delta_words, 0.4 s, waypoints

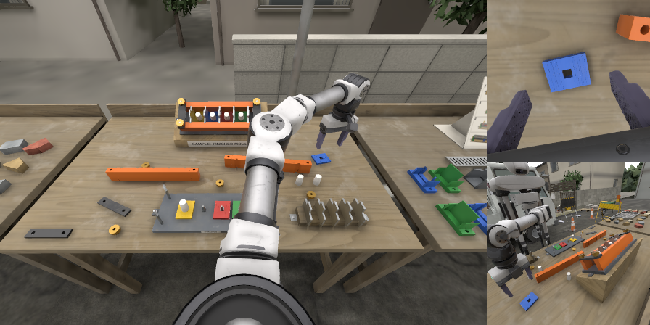R 331 471 572, -2 100 0, -97 -2 -22, 80. Base. Head 0 45. Camera 573, 0 71 71, 100 0 0

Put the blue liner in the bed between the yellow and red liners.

R right 2 down 89 away 17 cw 1 B500500500
